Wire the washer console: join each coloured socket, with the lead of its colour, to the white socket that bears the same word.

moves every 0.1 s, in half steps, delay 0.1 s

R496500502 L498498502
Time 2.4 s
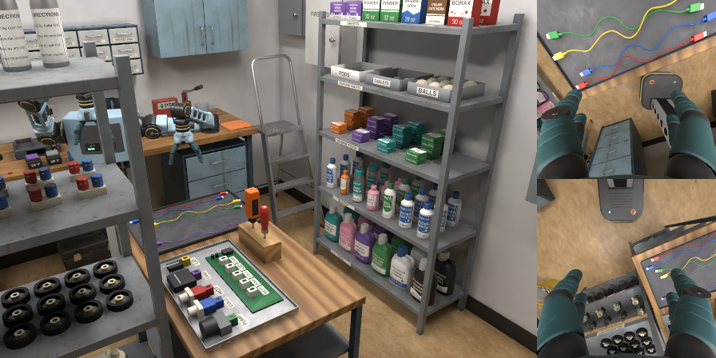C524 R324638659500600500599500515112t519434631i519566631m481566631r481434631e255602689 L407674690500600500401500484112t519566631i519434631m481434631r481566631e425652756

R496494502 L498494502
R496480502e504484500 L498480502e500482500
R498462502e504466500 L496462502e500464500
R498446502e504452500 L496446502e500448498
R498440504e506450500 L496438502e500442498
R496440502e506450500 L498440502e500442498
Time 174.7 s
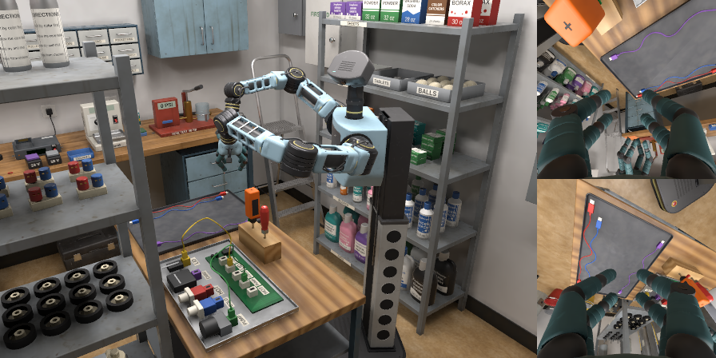C524 R453652680486594469584494446026t519479631i519521631m481521631r481479631e528599737 L464651618499588547400500498040t519528631i519472631m481472631r481528631e523617542

B530460522
B524468518
B517477513
B510486508
hold
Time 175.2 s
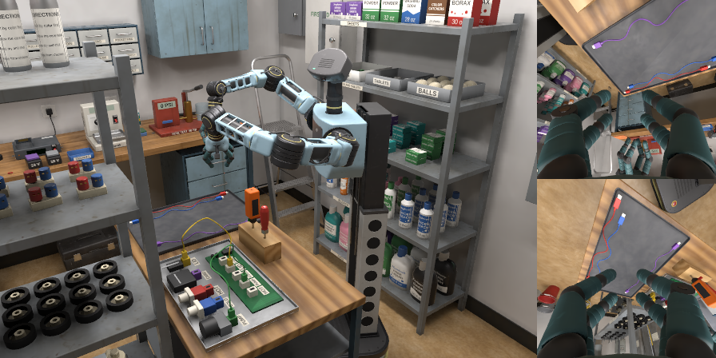C524 R438652687488594468587494451026t519479631i519521631m481521631r481479631e506599751 L452651627496588547400500491040t519528631i519472631m481472631r481528631e516617555

hold
hold
hold
hold
hold
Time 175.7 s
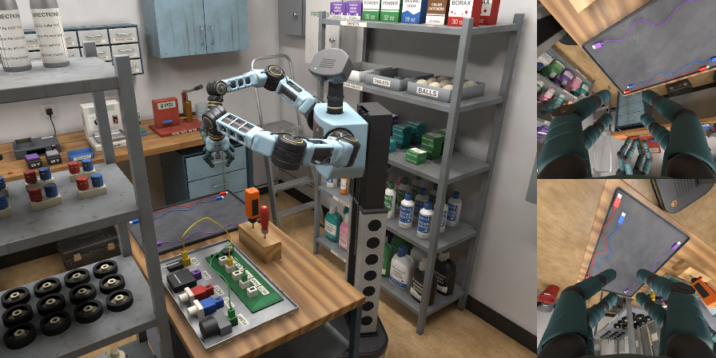C524 R438651687488594468587495452026t519479631i519521631m481521631r481479631e504599752 L452651626496588547400500491040t519528631i519472631m481472631r481528631e516617557

hold
hold
R504514498502504500500 L504498498t500502500i500498500m500498500r500502500
R502534500504510498500 Lt500504500i500496500m500496500r500504500
R498566500510520494500e482516488 L500498500
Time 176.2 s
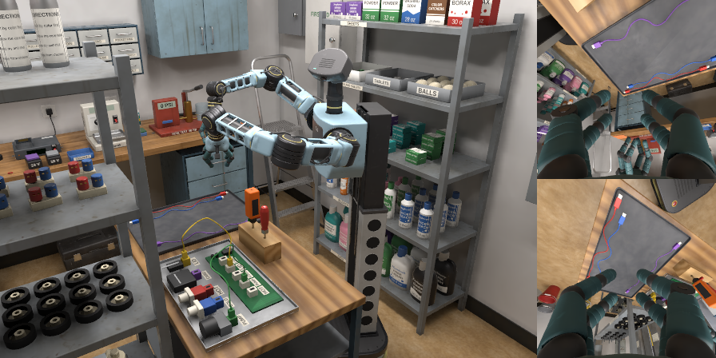C524 R437652687488594468587495451026t519479631i519521631m481521631r481479631e504599752 L452651626496588547400500491041t519528631i519472631m481472631r481528631e516617557

R496588502512528492500e474526484 L500498500500502500500
R496608500516532490500e466536480 L500498500
R498618500516536490500e462542474
R498624500518536490500e460548470
R498624500518536492500e460554466
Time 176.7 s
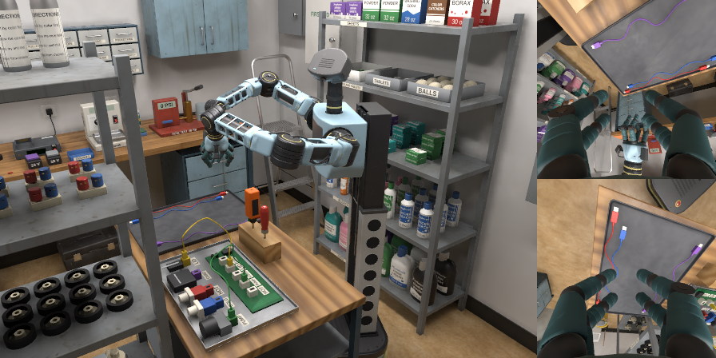C524 R436675687489598482573495432026t519479631i519521631m481521631r481479631e498605749 L451651626496588547400500491047t519532631i519468631m481469631r481532631e515617557

R498618500516534492500e462554462
R498608500514530494500e466558466
R500590500510522496500e474550472
R500570500506514498500
R502546500
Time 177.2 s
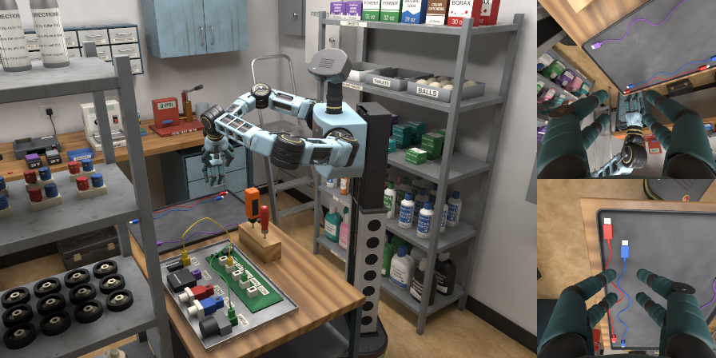C524 R435698687492600494556500417026t519479631i519521631m481521631r481479631e491617741 L451651626496588547400500492047t519532631i519468631m481469631r481532631e515617557

R502528502
R502514502
hold
hold
hold
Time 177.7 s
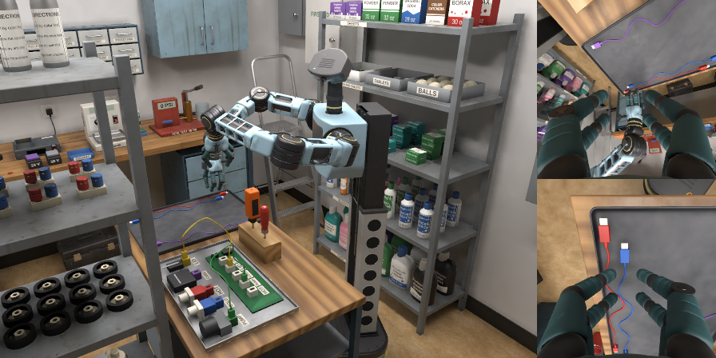C524 R435705687493600496554500416026t519479631i519521631m481521631r481479631e489620740 L452651626496588547400500492047t519532631i519468631m481469631r481532631e515617557

R504510502
R504526502
R506546504500502500500
R506556504e492536494
R504556502e492546496
R504548500e494544498
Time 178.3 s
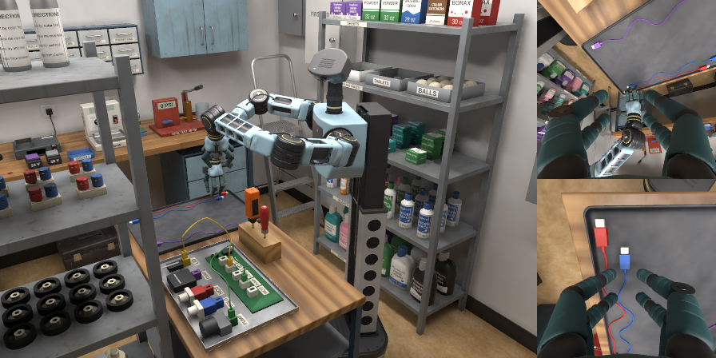C524 R435712688493600496553500415026t519479631i519521631m481521631r481479631e488624739 L452651626496588547400500492047t519532631i519468631m481469631r481532631e515617557

R502534502e496530496
R504522502t500505500i500496500m500495500r500504500
R502510502
R502504502t500505500i500496500m500495500r500504500
Rt500505500i500496500m500495500r500504500
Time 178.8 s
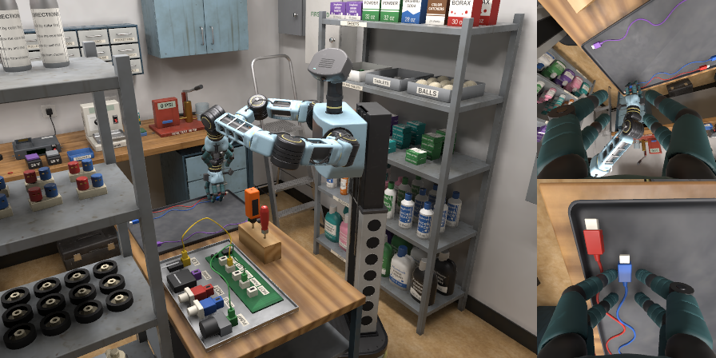C524 R435720688493600496553500415023t519481631i519520631m481519631r481481631e488629739 L452651626496588547400500492047t519532631i519468631m481469631r481532631e515617557

Rt500505500i500496500m500495500r500504500
Rt500505500i500496500m500495500r500504500
Rt500501500i500501500m500495500r500504500
Ri500501500m500495500r500504501
Rm500495500r500504500
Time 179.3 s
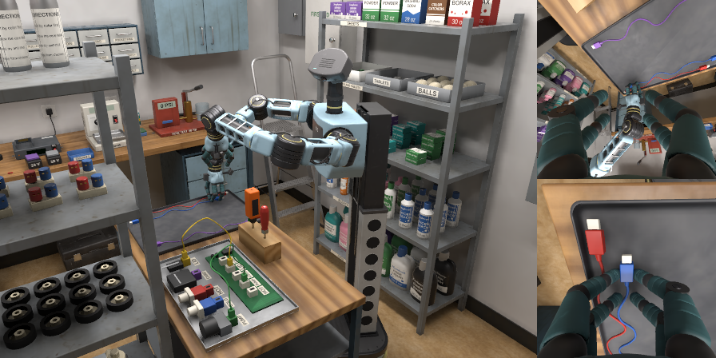C524 R435720688492600496553501415015t519485632i519516631m481511631r481487631e488629739 L452651626496588547400500492047t519532631i519468631m481469631r481532631e515617557

Rm500495500r500505500
Rm500495500r500505500
Rm500494500r500505500
Rm500494500r500505500
Rm500494499r500506500
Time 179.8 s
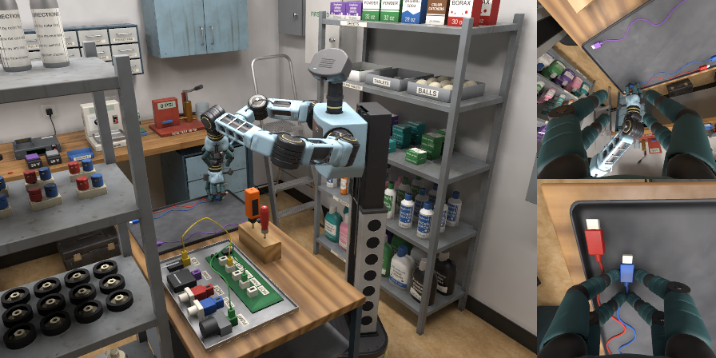C524 R435720688493600496553501415016t519485631i519516631m481506632r481492632e488629739 L452651626496588547400500492047t519532631i519468631m481469631r481532631e515617557

R502502500r500507499
R502496500498498500500t500503499i500497499m500493497r500506497
R502484498498496500500t500507498i500490497m500486494r500512494
R504462498496492502500t500511495i500484494m500480489r500518490
R508440496494488502500t500511495i500483493m500479488r500519489
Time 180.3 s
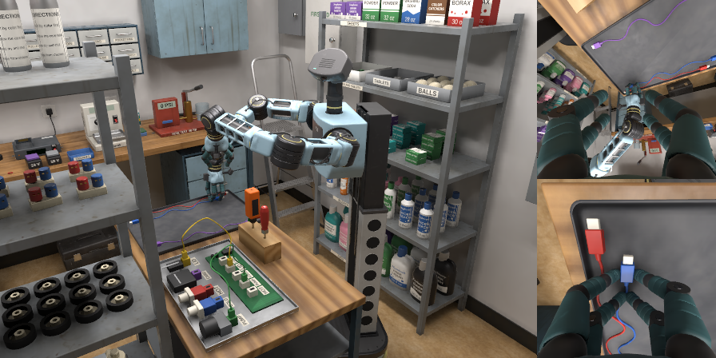C524 R435719688493600496554500416014t519486631i519516631m481505633r481493632e488629739 L451651626496588547400500492047t519532631i519468631m481469631r481532631e515617557

R512416492492480504500r500519490 L504498500
R514400486492474504500m500480489
R516388482492470504500
R518382480492468504500
R518378478490468504500
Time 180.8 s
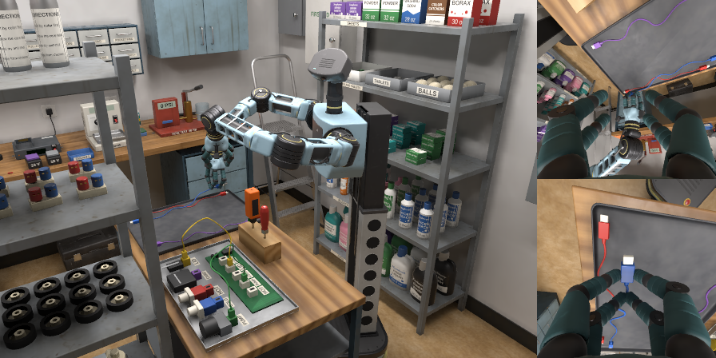C524 R437701686491599489567498425012t519487630i519515631m481504632r481494632e491621746 L452651626496588547400500492047t519532631i519468631m481469631r481532631e515617557

R518376478490466504500
R520376478490466504500
R520378478490466504500e516464506 L504500502
R520378478490466504500e514464500 L504512502504500500500
R518378478490466504500 L502526504508500502500
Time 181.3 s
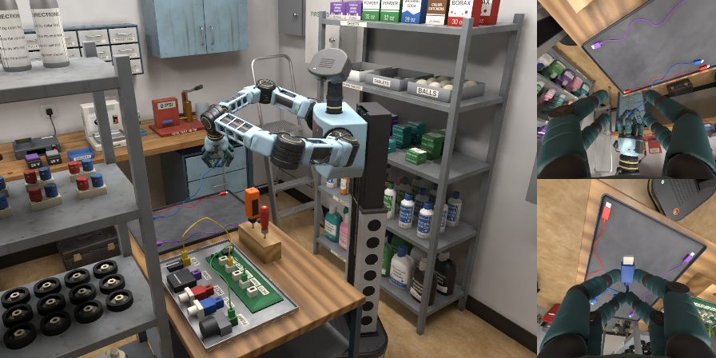C524 R441673680491597479584496445012t519487630i519515631m481504632r481494632e496612750 L452651626496588547400500492047t519532631i519468631m481469631r481532631e515617557

R518378478490466504500 L502550508516500502500
R518378478490466504500 L502572512522500502500
R516378478488466504500 L504590516528498502500
R516382480488464506500 L504596516532498502500
R514384482488462506500 L504594520532498502500
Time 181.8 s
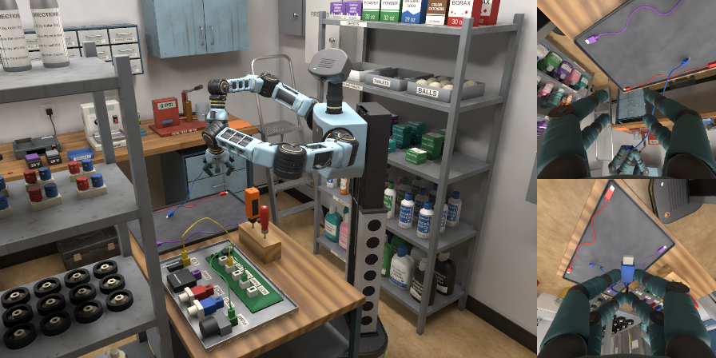C524 R445645675495595469595496470012t519487630i519515631m481504632r481494632e498605749 L452663629495582558400500492048t519532631i519468631m481469631r481532631e517626553

R512386484488460506500 L502588524528500504500
R510390486488460506500 L502572534520500504500
R510400488488464506500 L500556542512500502500
R508422490492472504500 L500538548
R506446494494480502500 L498526548
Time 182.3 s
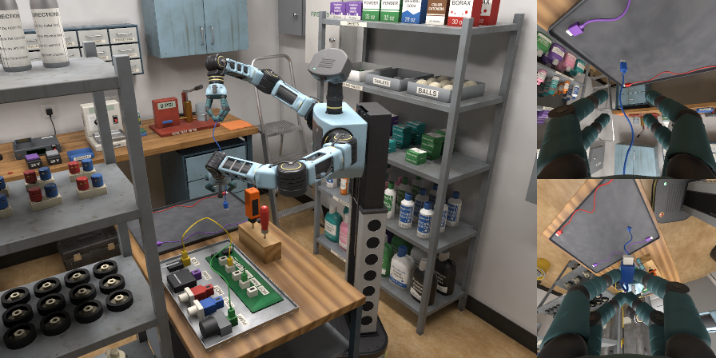C524 R447622672500592461600498497012t519487630i519515631m481504632r481494632e498600742 L451680634494570572400500491048t519532631i519468631m481469631r481532631e518638552

R504470498 L500518540
R504486500498496502500 L500510528
L502504514
hold
L504500502502500500500
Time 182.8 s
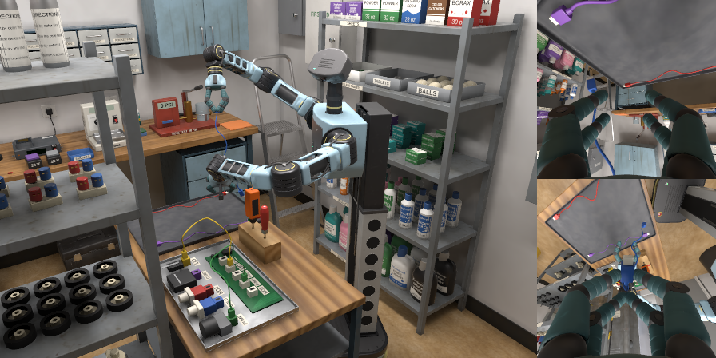C524 R448613670504591458600500509012t519487630i519515631m481504632r481494632e498598738 L451685643494569573400500491048t519532631i519468631m481469631r481532631e514640555

R502500500
hold
hold
hold
hold
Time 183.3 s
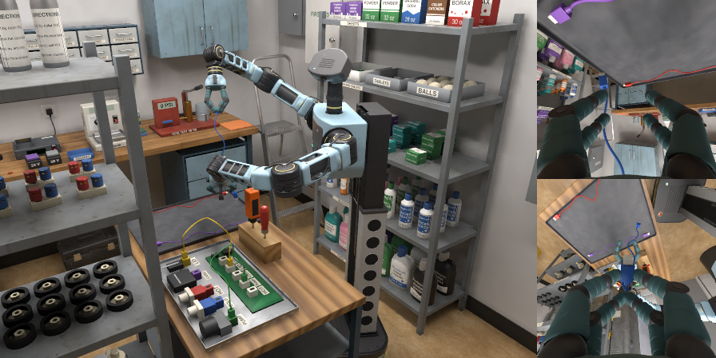C524 R448613670503591458600500509012t519487630i519515631m481504632r481494632e498598738 L451685643494568573400500491048t519532631i519468631m481469631r481532631e514640555

hold
hold
hold
hold
hold
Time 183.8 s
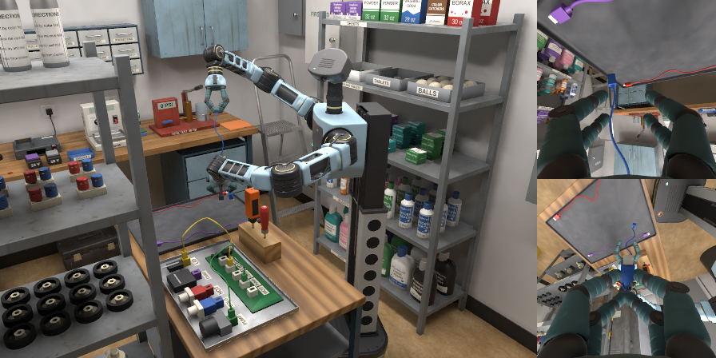C524 R448613670503591458600500509012t519487630i519515631m481504632r481494632e498598738 L451685643494568573400500491048t519532631i519468631m481469631r481532631e514640555

hold
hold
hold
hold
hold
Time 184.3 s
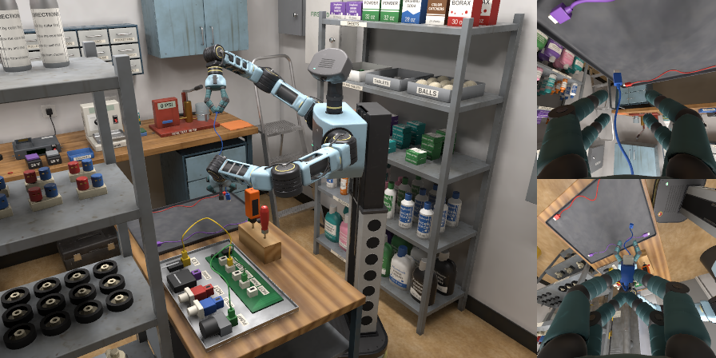C524 R448613670503591458600500509012t519487630i519515631m481504632r481494632e498598738 L451685643494568573400500491048t519532631i519468631m481469631r481532631e514640555

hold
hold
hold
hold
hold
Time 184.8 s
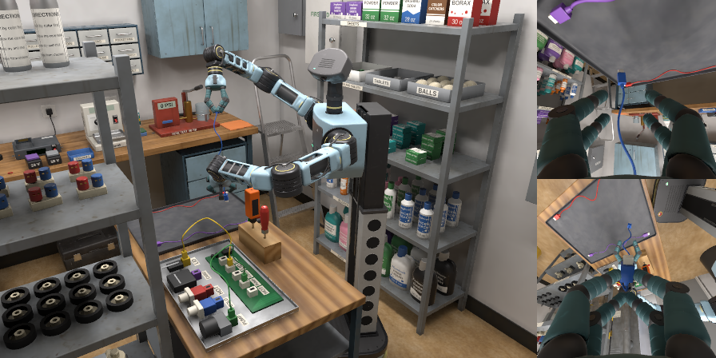C524 R448613670503591458600500509012t519487630i519515631m481504632r481494632e498598738 L451685643494568573400500491048t519532631i519468631m481469631r481532631e514640555

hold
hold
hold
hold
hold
